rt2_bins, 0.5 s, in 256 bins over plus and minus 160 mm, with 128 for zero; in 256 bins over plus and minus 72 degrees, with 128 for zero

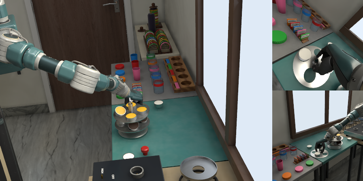R 586 -77 819, -1 18 -98, 99 16 2, 20, tips 15 23 124, 15 71 126, 6 43 74, -10 40 66, -21 39 59. Base. Camera 125 -1631 1745, 26 85 -46, 94 -34 -9

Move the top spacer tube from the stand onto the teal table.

0 124 109 200 132 130 132 202 128 128 128 128 128 128 128 128 128 128 128 128 128 128 128 128 128 128
